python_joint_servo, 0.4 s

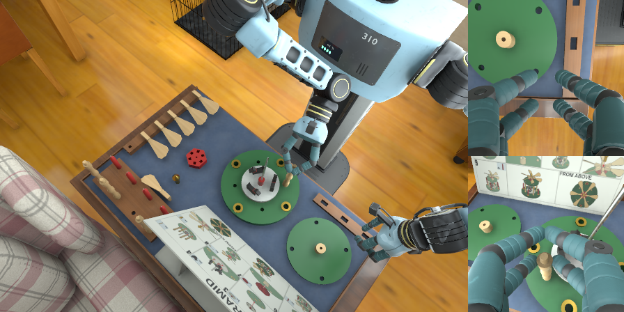R joints 112 -4 -116 128 -138 84 40, 379 76 161, 79 22 -58, 26 -97 -1, 0, tips 19 -8 130, 19 6 130, -19 14 131, -19 -17 131. L joints 96 91 -104 123 -84 74 -150, 378 324 114, 5 -24 -97, -100 0 -5, 17, tips 19 17 131, 19 -17 131, -19 -16 131, -19 16 131. Torso joints 682. Base. Camera 727 169 884, -34 -28 -90, -68 73 3
right.servo_j([1.958, -0.062, -2.027, 2.236, -2.411, 1.473, 0.702])
right.gripper.move(0.000)
right.move_thumb(0.019, -0.008, 0.130)
right.move_index(0.019, 0.006, 0.130)
right.move_middle(-0.019, 0.014, 0.131)
right.move_ring(-0.019, -0.017, 0.131)
left.servo_j([1.681, 1.585, -1.820, 2.140, -1.467, 1.287, -2.621])
left.gripper.move(0.017)
left.move_thumb(0.019, 0.017, 0.131)
left.move_index(0.019, -0.017, 0.131)
left.move_middle(-0.019, -0.016, 0.131)
left.move_ring(-0.019, 0.016, 0.131)
torso.move(0.682)
base.move(0.000, 0.000, 0.000)

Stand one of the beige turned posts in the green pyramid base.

right.servo_j([1.969, -0.054, -2.009, 2.248, -2.395, 1.481, 0.695])
right.gripper.move(0.038)
right.move_thumb(0.019, -0.027, 0.131)
right.move_index(0.019, 0.028, 0.131)
right.move_middle(-0.019, 0.027, 0.131)
right.move_ring(-0.019, -0.028, 0.131)
left.move_middle(-0.019, -0.016, 0.130)
